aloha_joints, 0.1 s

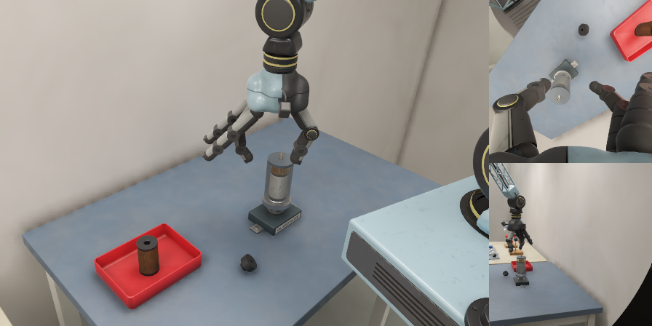R joints 7 12 38 135 -13 36 -20, 432 201 1012, 0 -1 -100, 48 88 -1, 73, tips 0 -49 176, 30 123 159, 0 47 178, -30 125 157. Torso joints 514. Camera -181 629 1453, 73 -44 -53, -48 -87 5
[0.124, 0.203, 0.672, 2.364, -0.220, 0.636, -0.356, 0.48, 0.000, -0.049, 0.176, 0.030, 0.123, 0.159, 0.000, 0.047, 0.178, -0.030, 0.125, 0.157, 0.514]

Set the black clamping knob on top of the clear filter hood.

[0.109, 0.248, 0.748, 2.381, -0.303, 0.603, -0.615, 0.48, 0.000, -0.050, 0.176, 0.030, 0.124, 0.157, 0.000, 0.047, 0.178, -0.030, 0.124, 0.157, 0.514]
